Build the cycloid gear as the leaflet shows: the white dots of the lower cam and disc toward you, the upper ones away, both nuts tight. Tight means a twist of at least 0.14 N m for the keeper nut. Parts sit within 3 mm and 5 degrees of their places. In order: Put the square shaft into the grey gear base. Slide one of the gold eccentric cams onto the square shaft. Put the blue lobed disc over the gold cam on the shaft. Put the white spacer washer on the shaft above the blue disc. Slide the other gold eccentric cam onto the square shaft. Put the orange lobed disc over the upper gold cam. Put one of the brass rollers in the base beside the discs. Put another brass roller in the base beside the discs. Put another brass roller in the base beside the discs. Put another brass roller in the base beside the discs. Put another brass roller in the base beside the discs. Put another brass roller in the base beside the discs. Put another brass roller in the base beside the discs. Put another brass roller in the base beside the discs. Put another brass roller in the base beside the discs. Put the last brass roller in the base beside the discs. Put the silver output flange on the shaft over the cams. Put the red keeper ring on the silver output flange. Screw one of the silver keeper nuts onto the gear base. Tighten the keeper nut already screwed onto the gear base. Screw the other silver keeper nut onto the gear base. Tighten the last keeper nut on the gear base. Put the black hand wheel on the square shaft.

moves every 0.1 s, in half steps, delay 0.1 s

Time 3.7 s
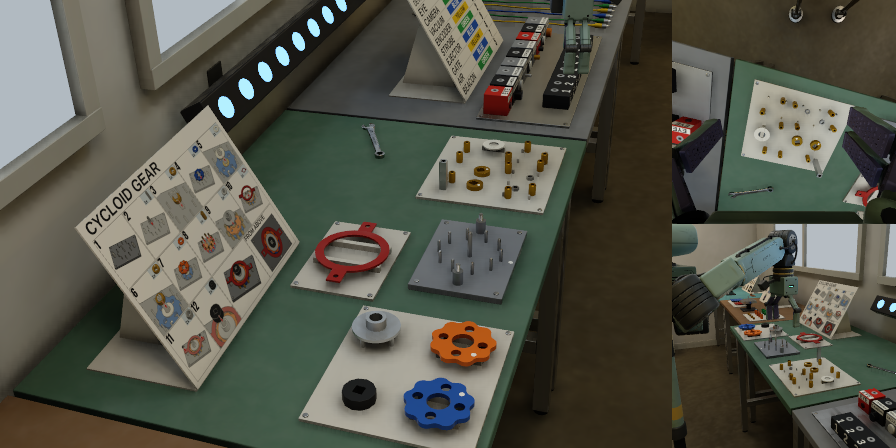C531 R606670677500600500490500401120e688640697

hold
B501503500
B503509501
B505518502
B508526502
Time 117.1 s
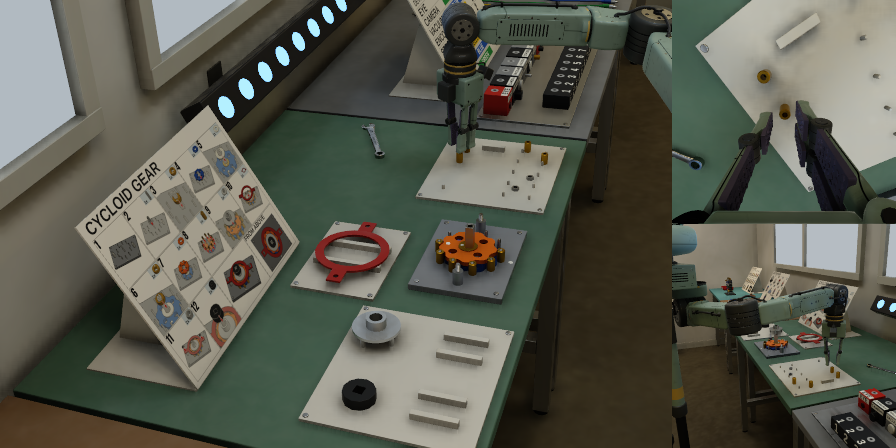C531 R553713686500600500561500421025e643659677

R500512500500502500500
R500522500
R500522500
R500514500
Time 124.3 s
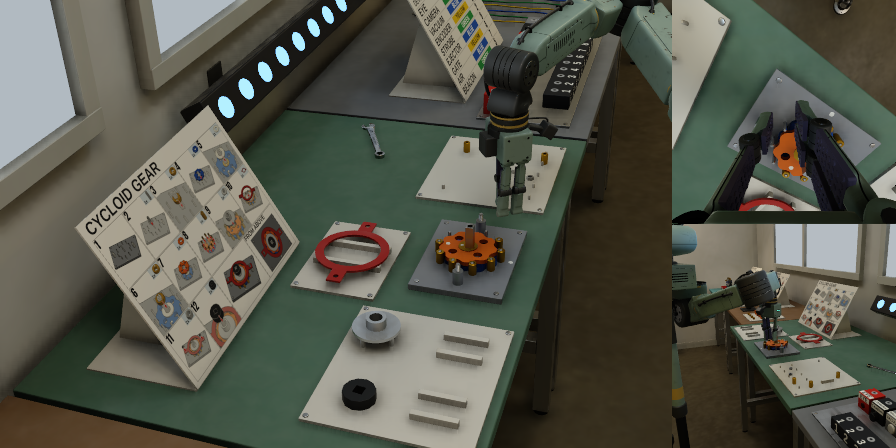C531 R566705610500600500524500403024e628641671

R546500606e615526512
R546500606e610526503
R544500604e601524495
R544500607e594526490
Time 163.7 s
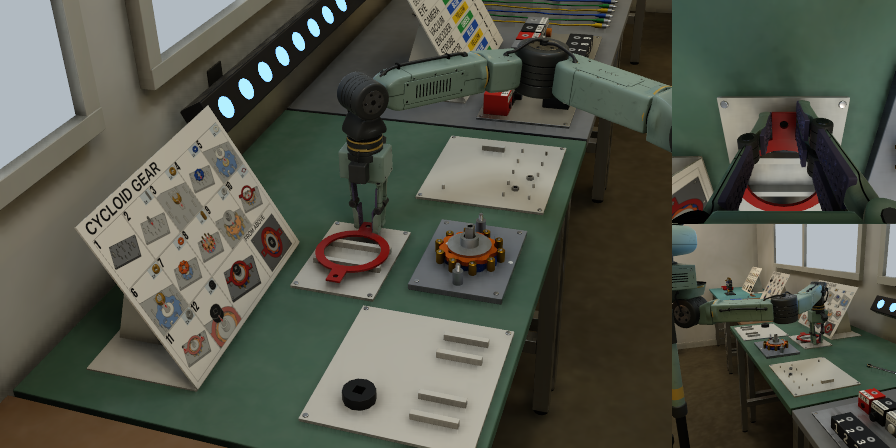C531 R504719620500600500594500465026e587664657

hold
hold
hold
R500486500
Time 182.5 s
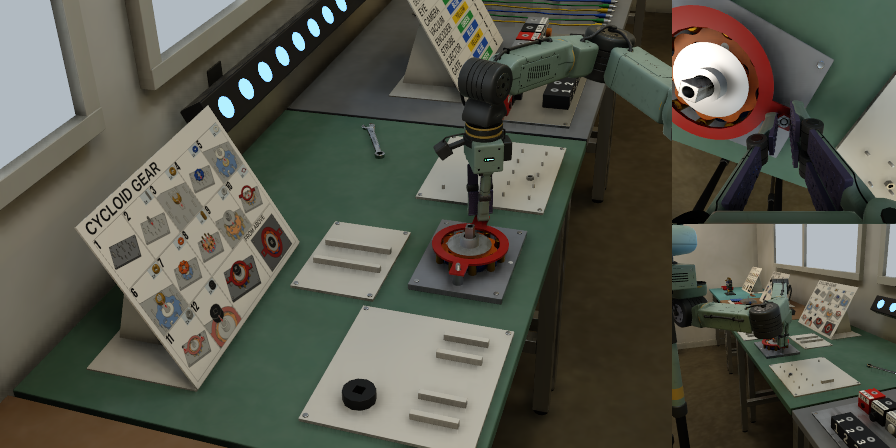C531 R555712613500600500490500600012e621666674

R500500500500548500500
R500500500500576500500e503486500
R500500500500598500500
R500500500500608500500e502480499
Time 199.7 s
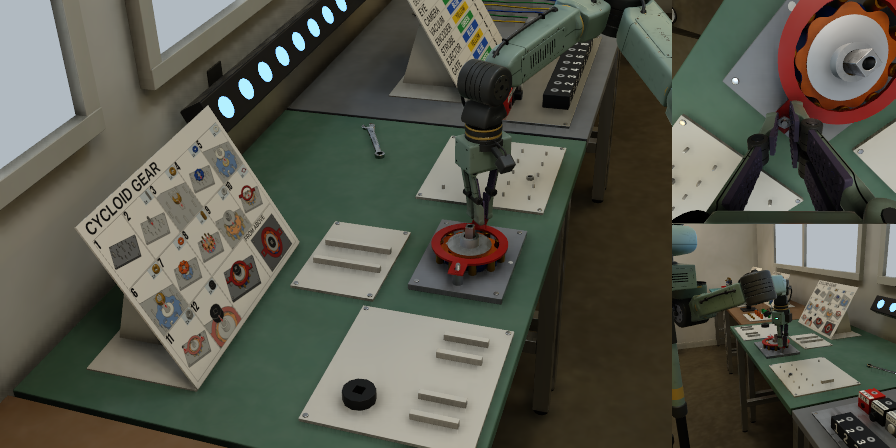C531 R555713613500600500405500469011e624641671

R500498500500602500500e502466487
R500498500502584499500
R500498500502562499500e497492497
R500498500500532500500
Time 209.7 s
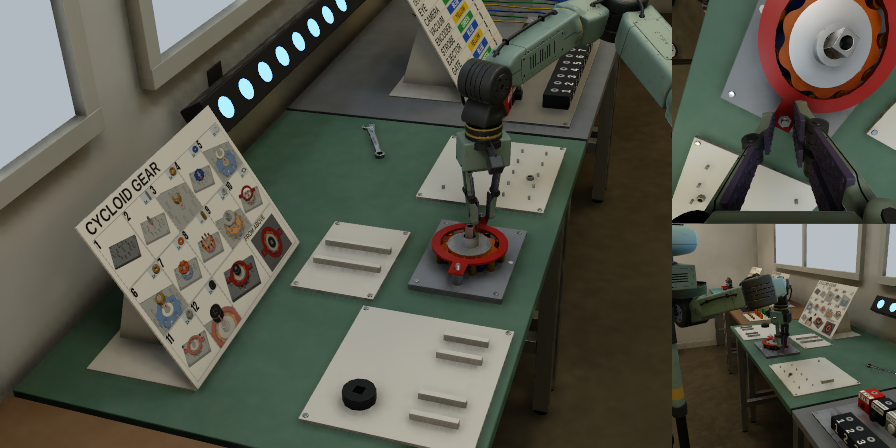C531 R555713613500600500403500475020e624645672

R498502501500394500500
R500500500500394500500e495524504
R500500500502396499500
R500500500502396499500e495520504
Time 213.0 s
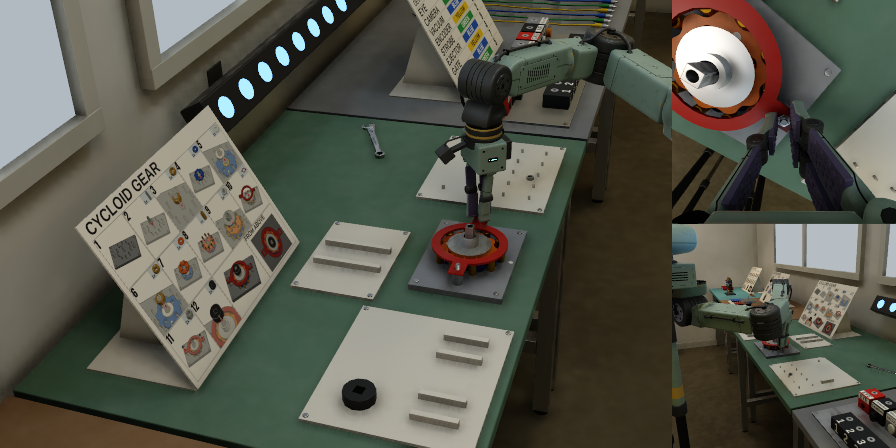C531 R555713613500600500473500596013e620667674

hold
hold
R500500500500512500500
R500500500500534500500
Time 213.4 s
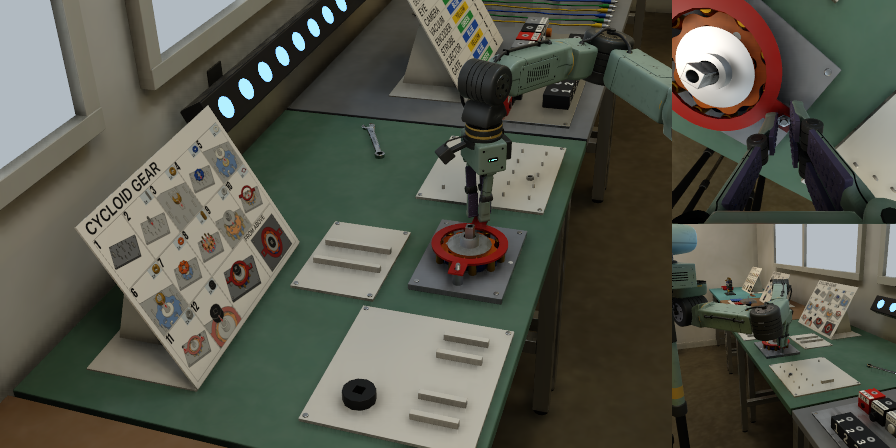C531 R555713613500600500475500597012e620667674

R500500500500562500500e503486500
R500500500500590500500
R501500502500606500500e506480500
R501500502502608499500
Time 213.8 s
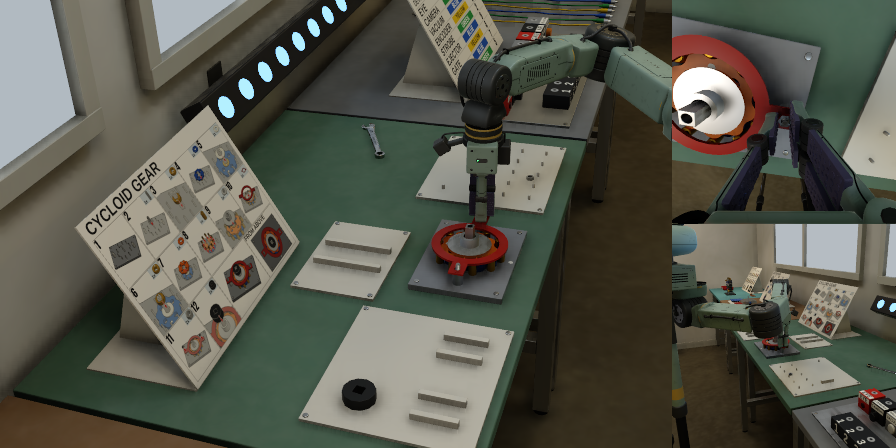C531 R555713613500600500527500596012e621666674

R501500502502610499500e503478500
R503500500502612499500
R503500500500610500500e504480499
R503500500500612500500
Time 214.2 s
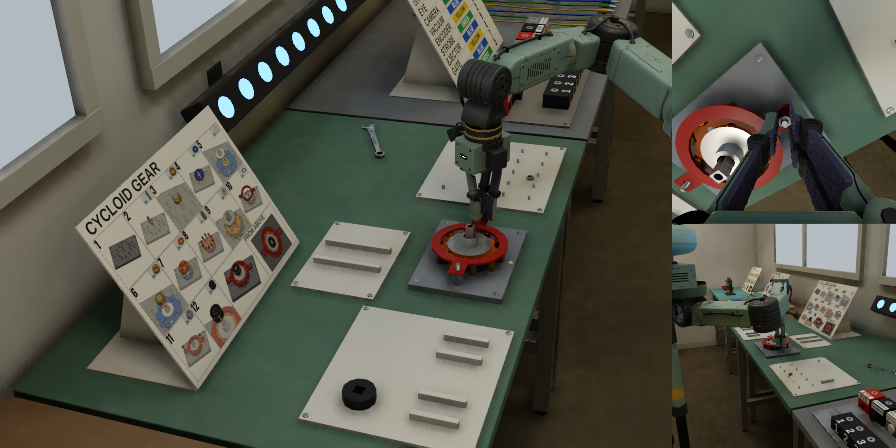C531 R555713613500600500589500546011e621661674

R504500499499614498500e502474496
R503500497499610498500
R503500495500612500500e502472496
R502498496500612500500
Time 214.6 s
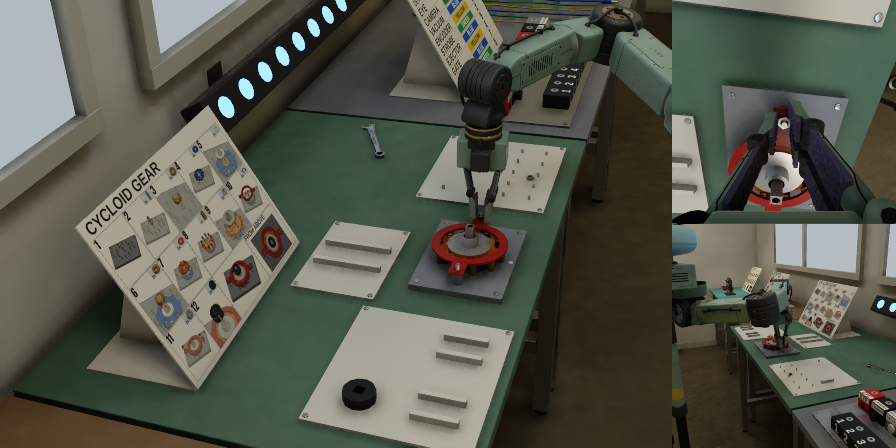C531 R555713614500600500594500465012e623657674

R502498499499612498500e500472494
R503498497499614498500
R500498497500612500500e505468496
R503498497499612498500
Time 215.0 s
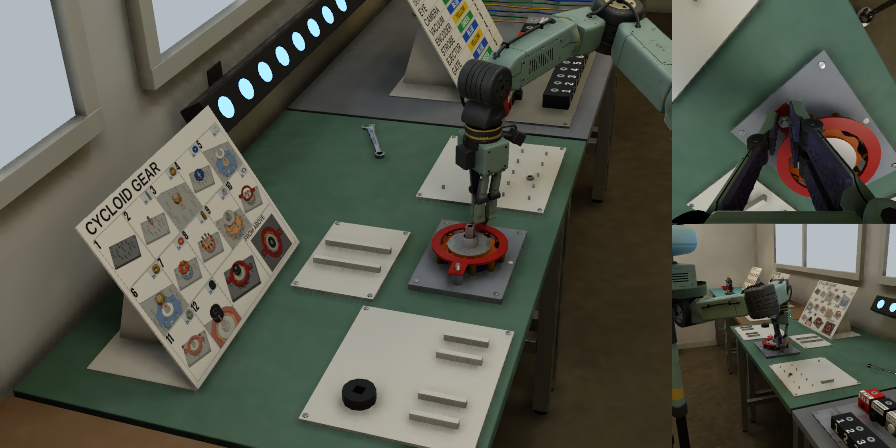C531 R555713614500600501537501407012e623651673

R502498499497612500500e505470493
R502498499500612500500
R500498497500610500500e502466490
R499498498498612501500
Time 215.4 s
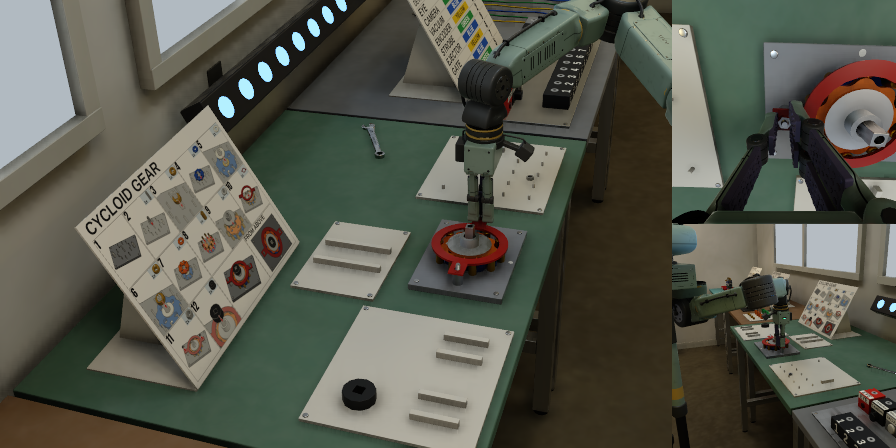C531 R555713613500600501458501409013e624644672

R500498500498612501500e503492497
R502498499500610500500e500500500
R502498499500600500500
R500498500500576500500
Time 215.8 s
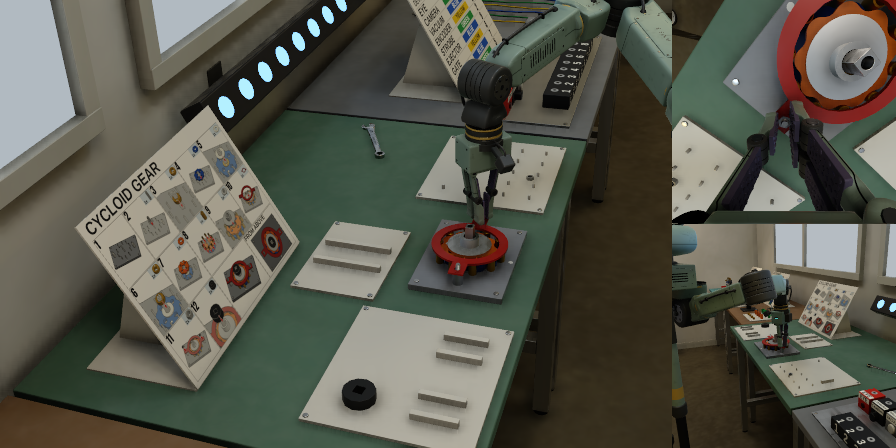C531 R555713613500600500405500470012e624641671

R498498501500562500500e504496502
R500498500500558500500e501516507
R500498500501556502500
R500498500500556500500
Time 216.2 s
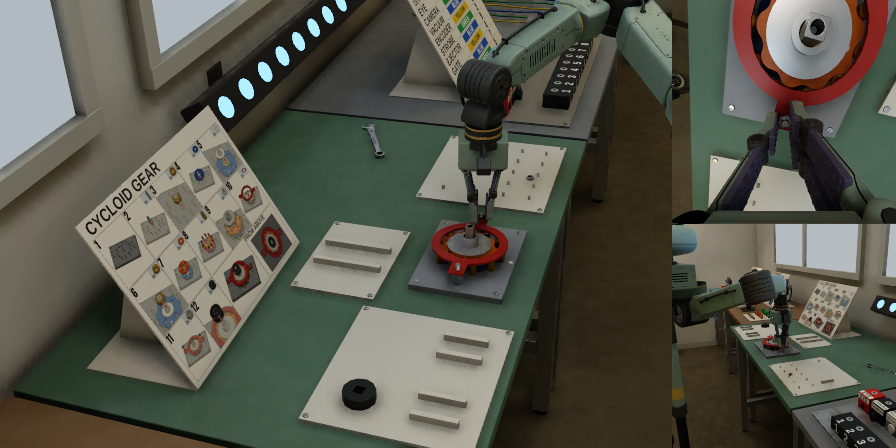C531 R555713613501600500401500517012e624641671

R500498500500556500500
R500498500500556500500
R500498500500542500500
R500498500500522500500
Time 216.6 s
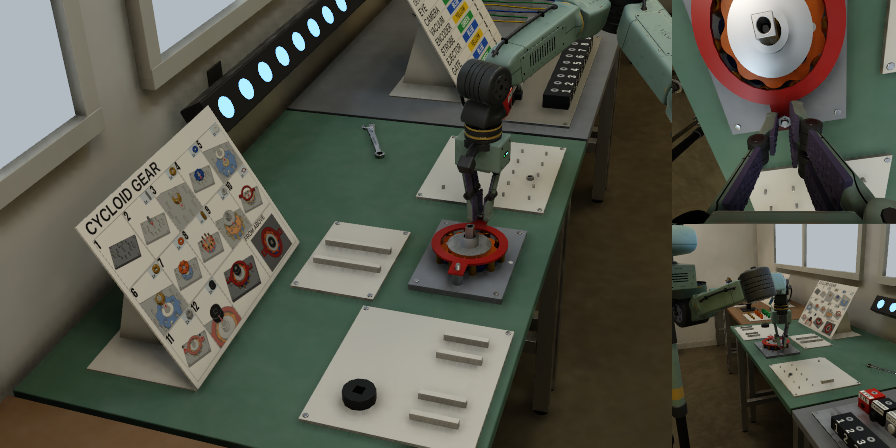C531 R555713613501600500416500554011e624639670

hold
hold
R501498502501502502514
R501498502501502502508
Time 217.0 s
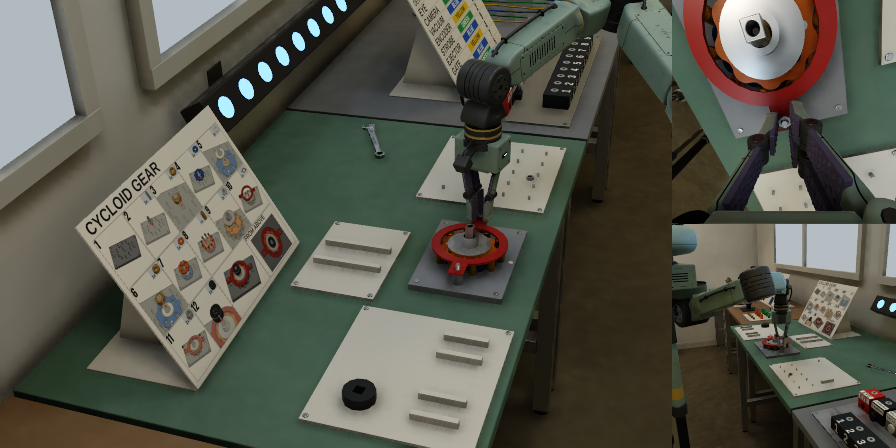C531 R555713613501600500418501558011e624638670

hold
hold
R500500500500496500500
R500502500500478500500
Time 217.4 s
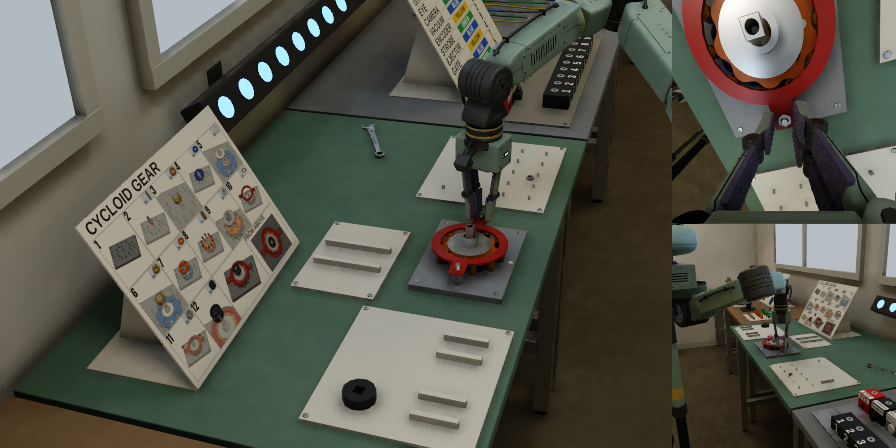C531 R555713613500600500419500558019e625638670

R500502500500454500500
R500500500500424500500e497520505
R499500498500402500500
R500500500500394500500
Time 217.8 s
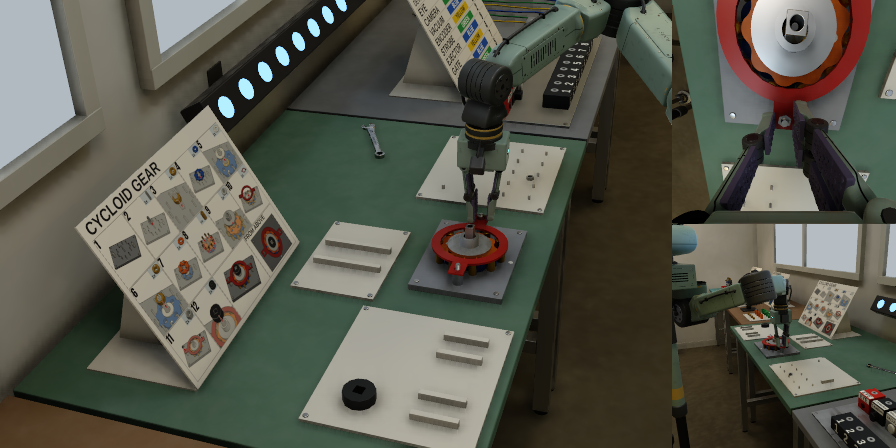C531 R555713613500600500402500518019e624641671

R500500500499392498500e495530507
R500500500502390499500
R500500500500392500500
R500500500500392500500e495528504
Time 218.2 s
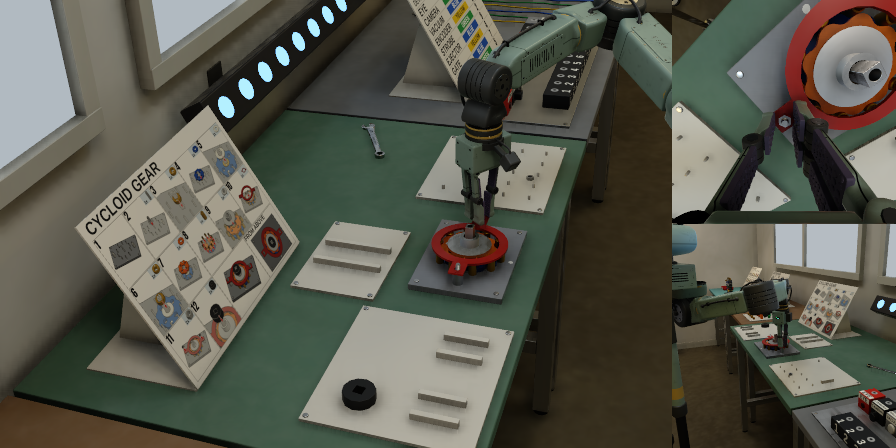C531 R555713613500600500420500440019e623648672

R500500500500392500500
R502500499500390500500e497522503
R500502500500390500500
R500500500502390499500e494520502
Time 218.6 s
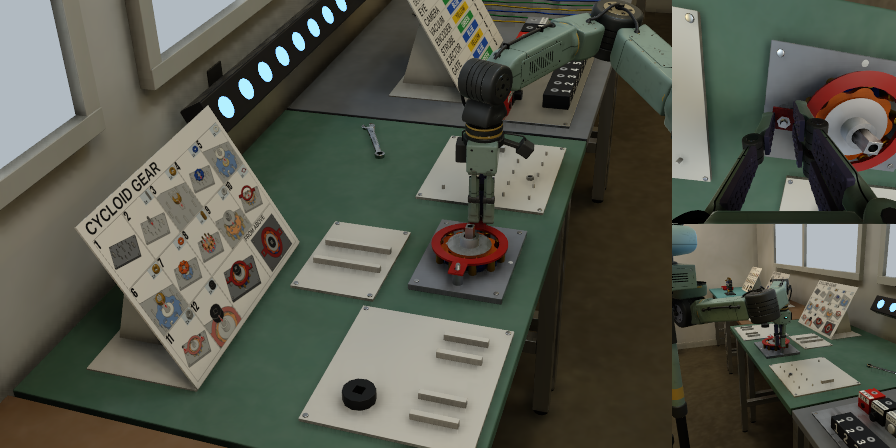C531 R555713613500600500490500401019e623654674

R499500498502392499500
R500500500500394500500e496520501
R500500500500390500500
R500500500500390500500e498516501
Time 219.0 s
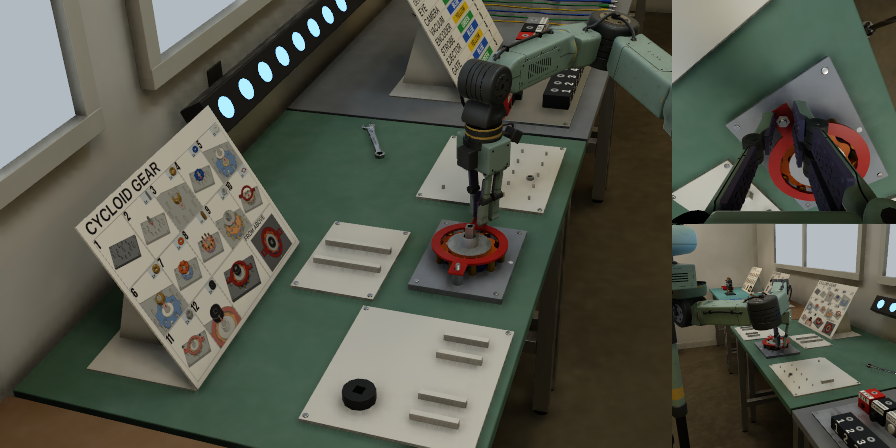C531 R555713613500600500566500425019e622659674

R500500500500392500500
R500500500500392500500
R500500500500390500500e493520498
R500502500500392500500
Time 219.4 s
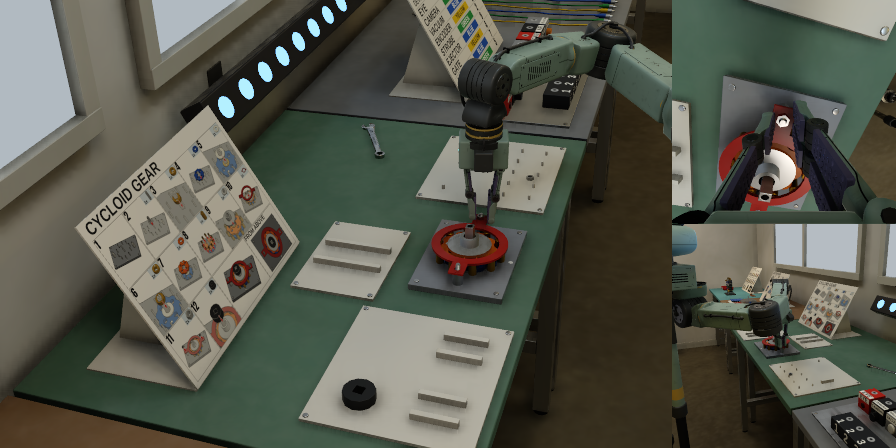C531 R555713613500600500600500498019e621664674

R500500500500390500500e499492498
R500500500500390500500e504470499
R500500500500392500500
R500500500500390500500e496512498
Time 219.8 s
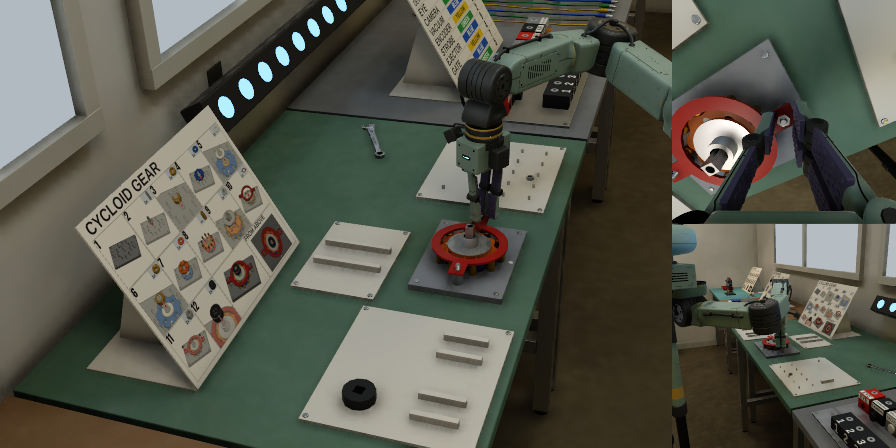C531 R555713613500600500569500572019e621663674

R500500500500396500500
R500500500500412500500e497512500
R500500500500438500500
R500500500500468500500
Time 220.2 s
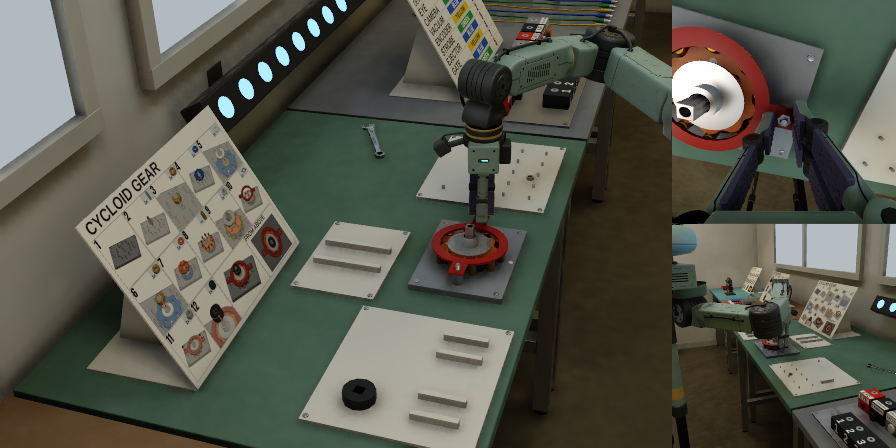C531 R555713613500600500506500600019e620666674

hold
hold
R500500500500500500481
hold
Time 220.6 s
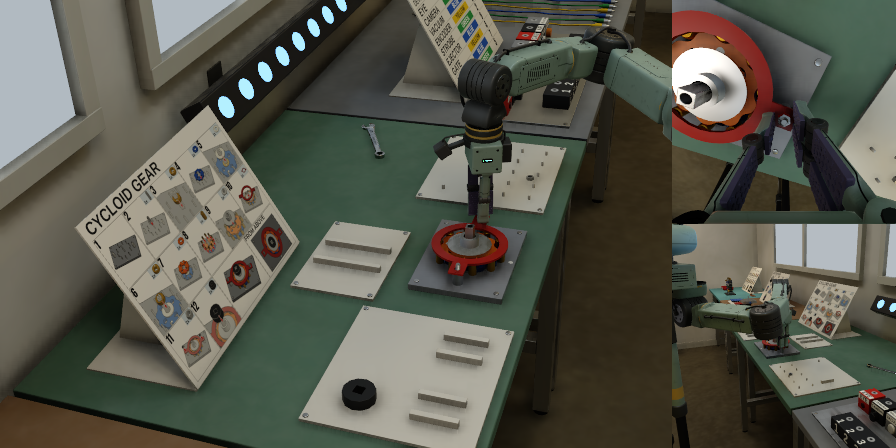C531 R555713613500600500497500600019e620667674

hold
hold
hold
hold
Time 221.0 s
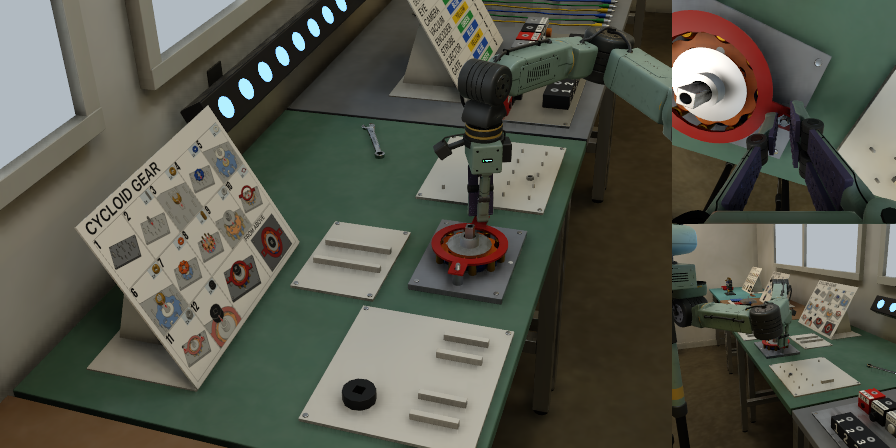C531 R555713613500600500496500600013e620667674

hold
hold
R500500500500504500500
R500500500500522500500
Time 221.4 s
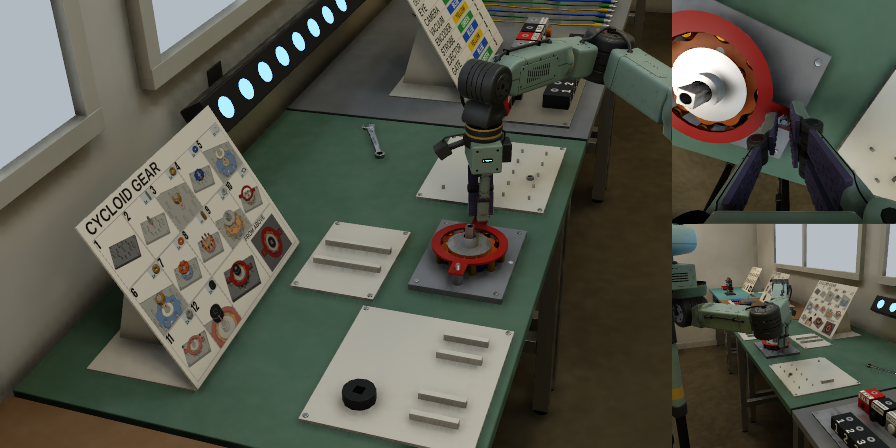C531 R555713613500600500497500600012e620667674

R500500500500546500500e504490502
R500500500500574500500
R501500502500594500500e506482500
R501500502502604499500
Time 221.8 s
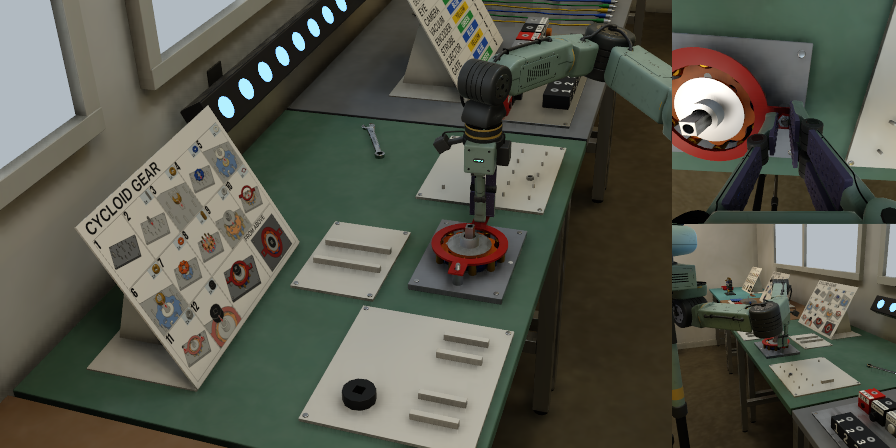C531 R555713613500600500538500593012e621665674

R501500502502606499500
R503500500502606499500e503478500
R503500500500604500500
R503500500500606500500e503476497
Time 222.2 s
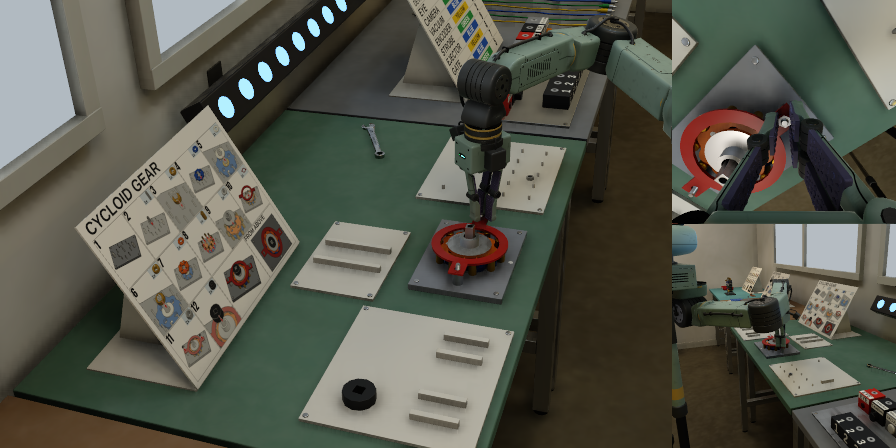C531 R555713613500600500592500539012e621661674

R504500499499606498500
R503500497499606498500e503474497
R503498495500604500500
R502498496500608500500
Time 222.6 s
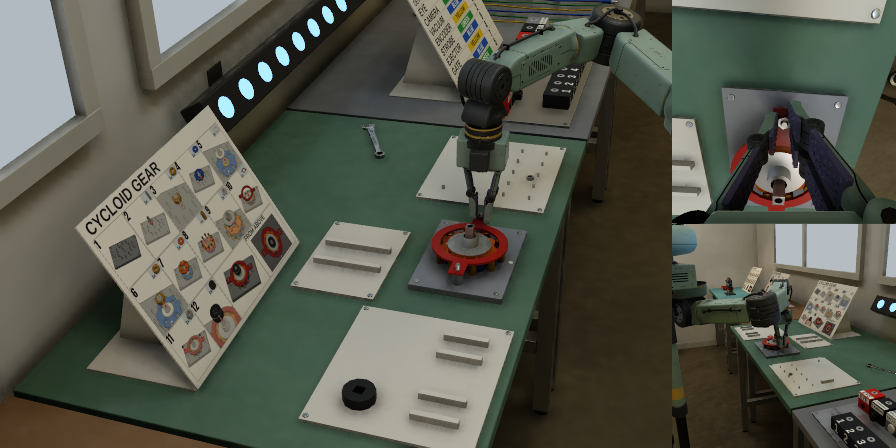C531 R555713614500600500592500462012e623657674

R502498499499606498500e500474494
R503498497499608498500
R500498497500606500500e505470496
R503498497500606500500
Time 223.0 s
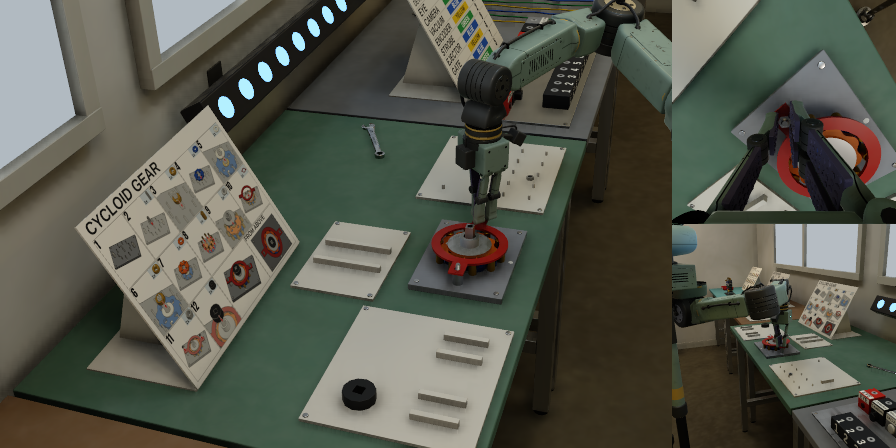C531 R555713614500600501537501407012e623652673

R502498499499600498500e505474496
R502498499499586498500
R502498499500566500500
R499498498498560501500e505480496
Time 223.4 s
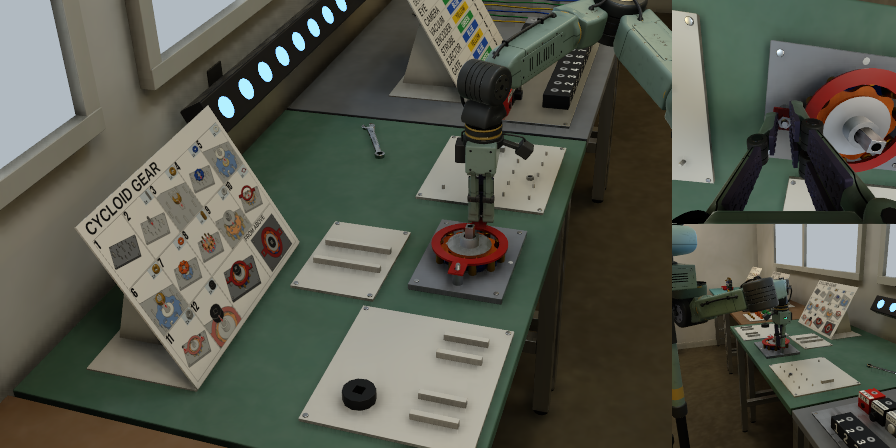C531 R555713613501600501471501404012e623646672

R499498498498558501500
R497498500500556500500
R500498500500554500500
R500498500500556500500
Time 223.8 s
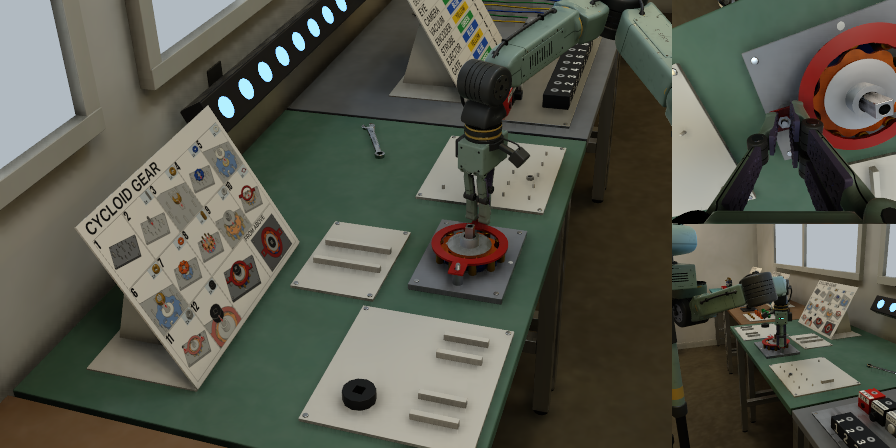C531 R555713613501600500434501425012e624642671

R502498499500552500500e503480495
R502498499500532500500
hold
R502498499500502500500
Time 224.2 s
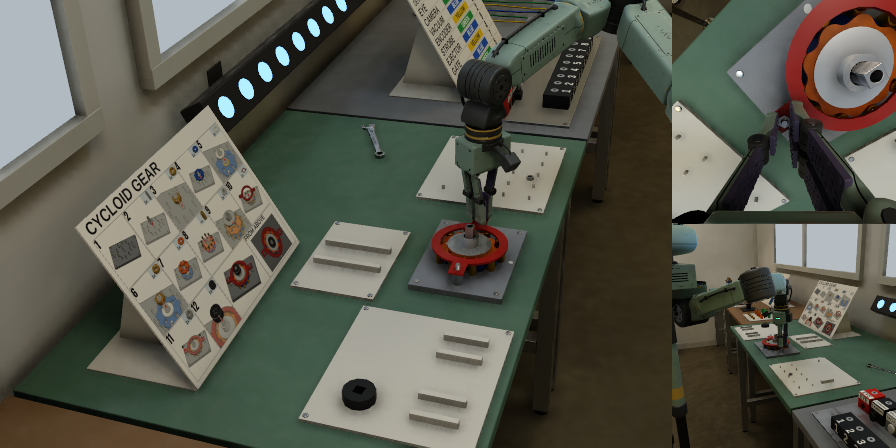C531 R555713613500600500415500448011e624639670

hold
R502498499500500500515
R502498499500500500508
hold
hold
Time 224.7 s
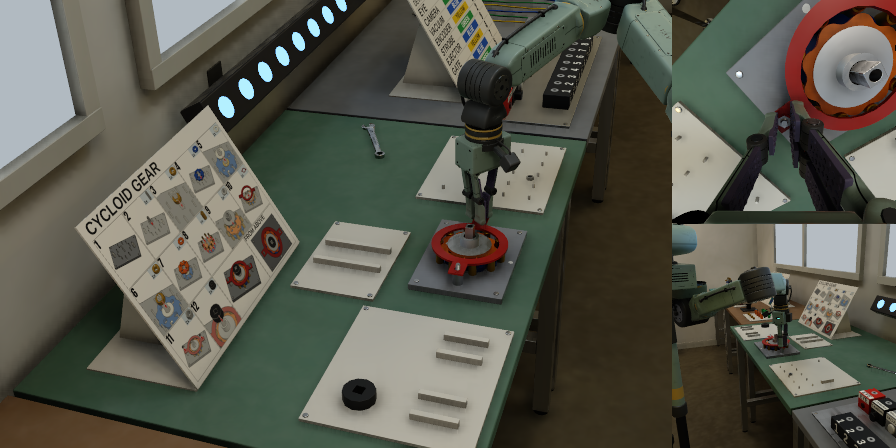C531 R555713613500600501414500448015e624639670

R498500501500496500500
R498500501500478500500
R500500500500456500500
R500500500500432500500e500520506
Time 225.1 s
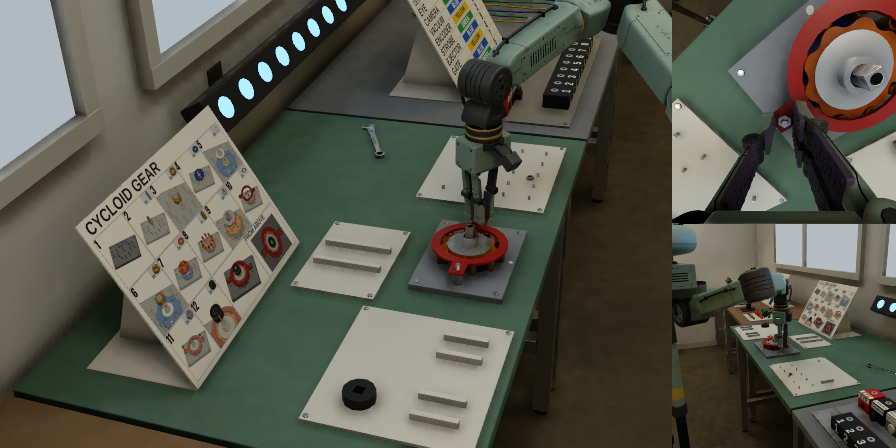C531 R555713613500600501418500442019e624640670

R500500500500410500500
R500500500500402500500e495530507
R500500500500398500500
R500502500500400500500e495524504
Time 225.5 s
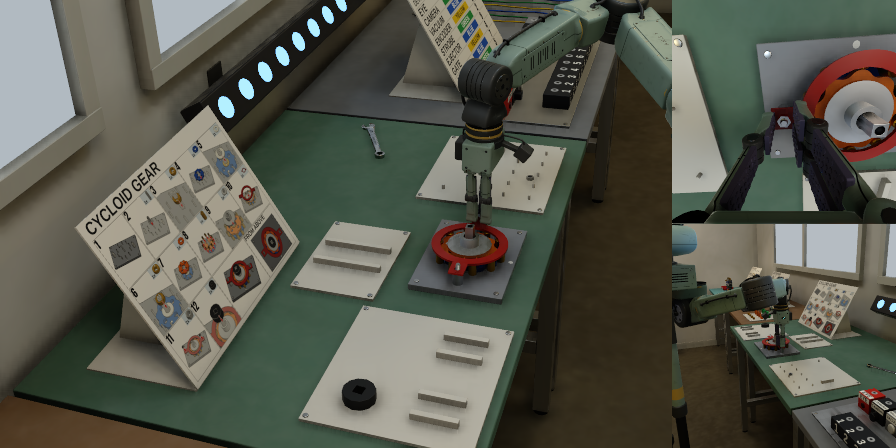C531 R555713613500600500468500405019e624646672

R500502500502398499500
R500500500500400500500e494522502
R500500500500400500500
R500500500500402500500
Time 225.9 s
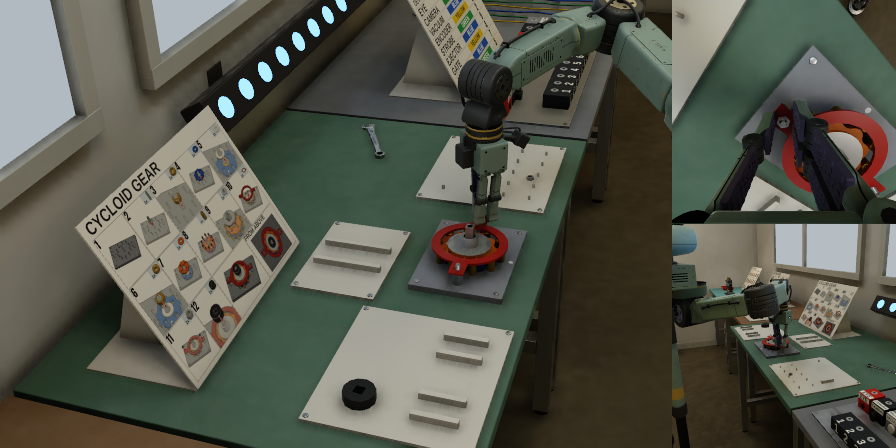C531 R555713613500600500543500410019e623651673

R500500500502400499500e494522502
R500500500500400500500
R500500500500398500500e494520500
R500500500500400500500
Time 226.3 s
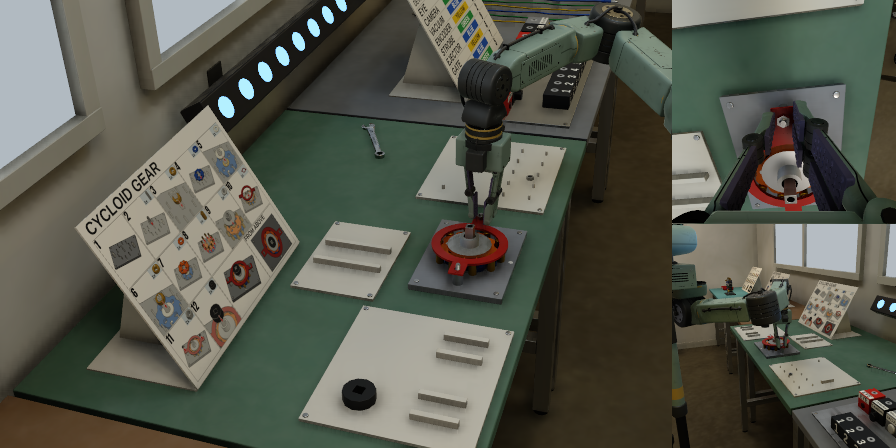C531 R555713613500600500593500464019e622657674

R500500500500400500500e494518500
R500500500500402500500
R500500500500398500500e498514501
R500500500500398500500
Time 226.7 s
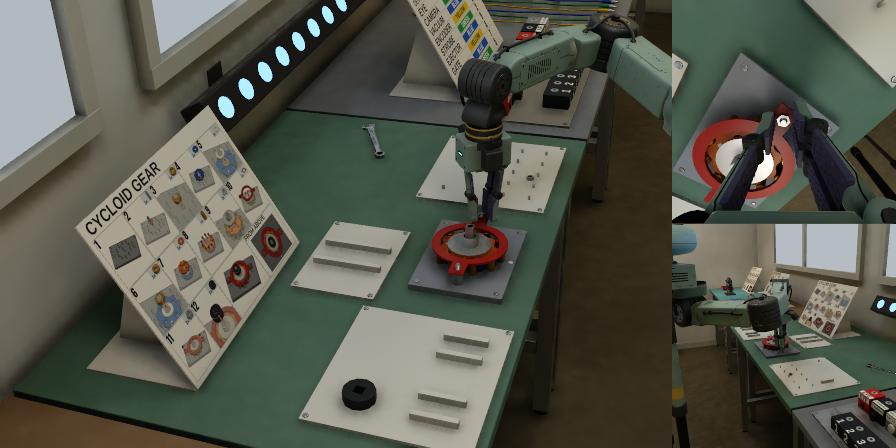C531 R555713613500600500593500537019e621661674

R500500500500400500500
R500500500500398500500e497514500
R500500500500404500500
R500500500500420500500
